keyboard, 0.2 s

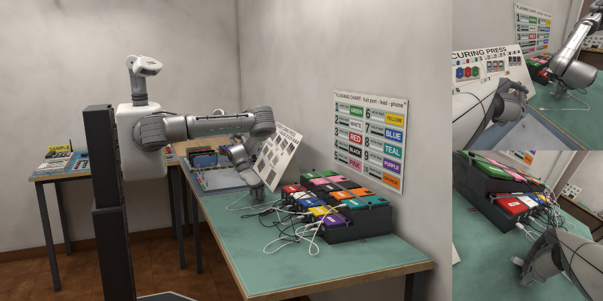R 113 627 1568, 11 99 9, 48 2 -88, 0, tips 18 43 122, 20 58 124, 7 47 76, -11 44 68. L 18 466 1835, -16 82 -54, -96 0 29, 0, tips 27 -86 102, 31 -119 131, 6 -43 70, -10 -41 63. Base. Camera 633, -1 24 97, 100 5 0

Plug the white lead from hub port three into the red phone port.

R> a1 r15 middle 0 0 -3 ring 0 0 -1
